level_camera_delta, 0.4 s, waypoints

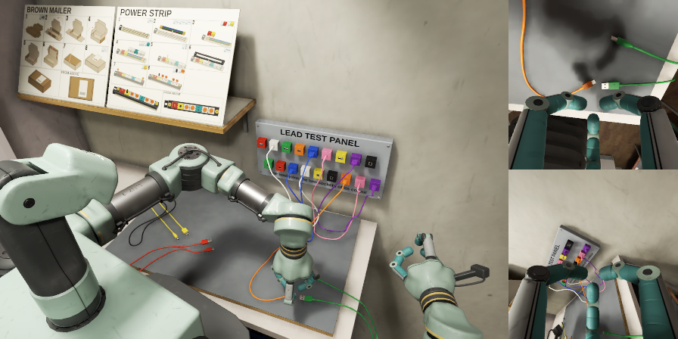R 332 594 543, 17 12 98, -2 99 -12, 19, tips 0 -17 133, 15 9 133, -16 9 133. L 56 740 543, 0 100 0, 97 0 24, 21, tips 0 19 133, 16 -10 133, -16 -9 132. Base. Camera 799, -3 56 83, 100 6 0

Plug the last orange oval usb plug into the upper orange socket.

R499500501500500500499t500500500i500500501m501500499 L506547520499500500501t500500500i500500500m500500501 B500500500
